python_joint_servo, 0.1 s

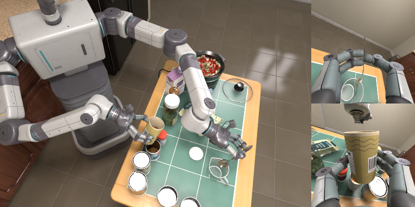R joints 71 15 -58 97 -150 49 -79, 646 176 214, 70 65 -30, 71 -62 33, 55, tips 0 -37 145, 12 35 146, -12 34 146. L joints 102 38 -86 58 -155 61 8, 887 448 224, 76 56 -35, 66 -63 42, 0, tips 0 9 130, 12 -5 130, -12 -4 129. Torso joints 216. Camera 978 16 999, -47 26 -84, 46 89 1
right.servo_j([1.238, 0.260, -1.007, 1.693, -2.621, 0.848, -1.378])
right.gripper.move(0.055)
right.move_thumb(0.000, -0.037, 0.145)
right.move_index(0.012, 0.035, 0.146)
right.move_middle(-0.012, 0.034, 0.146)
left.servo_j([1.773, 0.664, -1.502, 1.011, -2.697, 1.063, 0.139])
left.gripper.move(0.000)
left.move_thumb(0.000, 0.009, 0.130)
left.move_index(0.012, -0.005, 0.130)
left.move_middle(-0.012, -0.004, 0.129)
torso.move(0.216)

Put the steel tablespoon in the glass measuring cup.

right.servo_j([1.237, 0.261, -1.008, 1.692, -2.621, 0.845, -1.378])
right.gripper.move(0.040)
right.move_thumb(0.000, -0.017, 0.140)
right.move_index(0.012, 0.018, 0.143)
right.move_middle(-0.012, 0.018, 0.143)
left.servo_j([1.776, 0.657, -1.538, 1.003, -2.689, 1.049, 0.165])
left.move_thumb(0.000, -0.010, 0.117)
left.move_index(0.012, 0.009, 0.121)
left.move_middle(-0.012, 0.016, 0.107)
